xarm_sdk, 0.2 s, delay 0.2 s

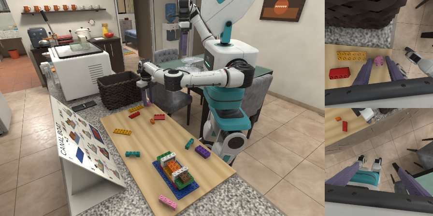R 275 -131 333, 0 0 -100, 0 -100 0, 128. L 506 -18 30, 0 0 -100, -71 -71 0, 45. Base. Camera 416 982 601, 0 -85 -52, -100 2 -3
right.set_servo_cartesian([275.0, -130.9, 333.1, -179.9, 0.0, 0.0])
right.set_gripper_position(850)
left.set_servo_cartesian([505.7, -18.0, 30.2, 179.9, 0.0, -45.1])
left.set_gripper_position(299)
base.move(0.0, 0.0, 0.0)

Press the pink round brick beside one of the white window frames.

right.set_servo_cartesian([274.9, -130.9, 333.2, -179.9, 0.0, 0.0])
left.set_servo_cartesian([505.5, -14.8, 37.9, 179.9, 0.0, -45.1])
left.set_gripper_position(0)
base.move(0.1, 0.0, 0.0)
